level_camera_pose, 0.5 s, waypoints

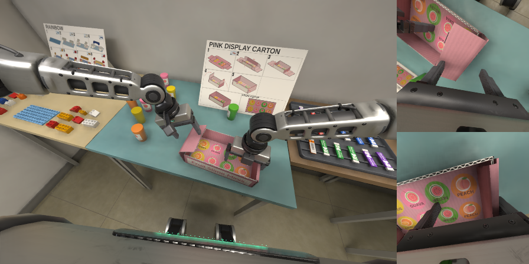R 165 467 215, 1 100 -1, 92 -1 -39, 109. L -42 393 302, 35 93 4, -93 35 5, 82. Base. Head 6 52. Camera 482, 0 79 62, 100 0 0
R541617304501600499592499461109 L489598325535593504407535505082 B500500500 E500500

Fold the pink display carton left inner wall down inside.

R542619304504600497592495461110 L490602326541591504409540510085 E502499
